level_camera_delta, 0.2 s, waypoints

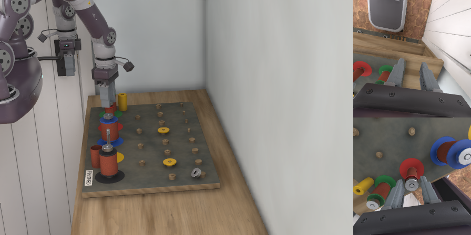R -243 682 1747, 0 100 0, -25 0 -97, 39. L -398 635 1940, 0 100 1, -10 -1 100, 38. Base. Camera 798, -1 39 92, 100 2 0

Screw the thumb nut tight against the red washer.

R500500500500439500500 L500500500 B500500500
